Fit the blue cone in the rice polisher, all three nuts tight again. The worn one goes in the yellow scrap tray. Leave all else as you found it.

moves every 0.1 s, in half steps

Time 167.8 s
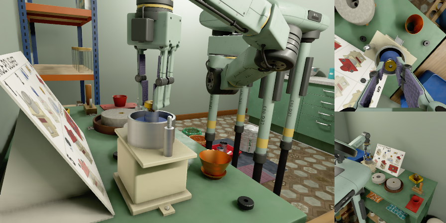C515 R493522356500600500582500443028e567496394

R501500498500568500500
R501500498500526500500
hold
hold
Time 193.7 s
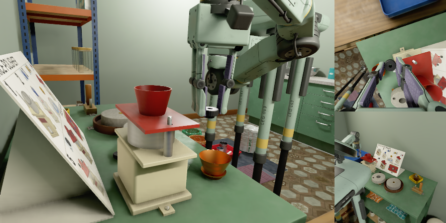C515 R516520342500600501403500478028e581488401

R423474493498438499500
R434484487498450499500
R446494484497466501500
R464506487499482502500
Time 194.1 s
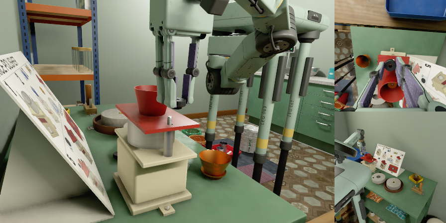C515 R503517340500600500415500448028e565485399

R480512491500492500500
R493514497
R498510499
R500506500
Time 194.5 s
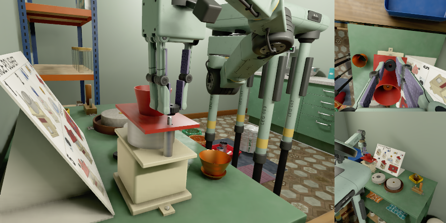C515 R502519339501600500416501446028e563487398

hold
hold
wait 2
R500504500
R500508500
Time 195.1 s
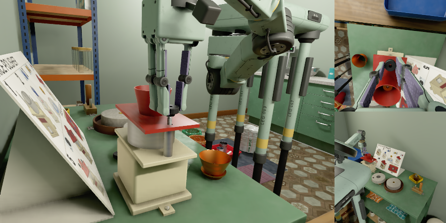C515 R501520339500600500416500446028e563487398

R501512498
R501512498
R502510501
R500508500499508502500
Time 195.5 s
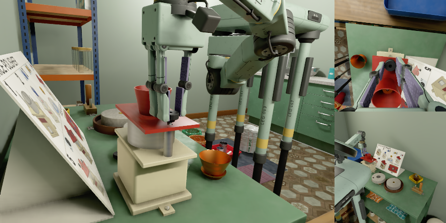C515 R502522339500600500415500447028e564488398

R500506500499544502500
R500504500500584500500
R500504500500604500500
R500504500500610500500
